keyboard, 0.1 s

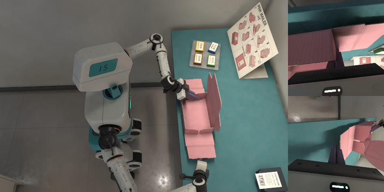R 234 1398 353, 17 70 69, 17 -71 68, 1. L 257 1394 730, 73 68 -3, -3 8 100, 3. Base. Camera 2329, -5 88 47, 100 5 0

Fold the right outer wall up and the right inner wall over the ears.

R> d1 r5 w9 i1 q2 z19 L> f10 s1 i2
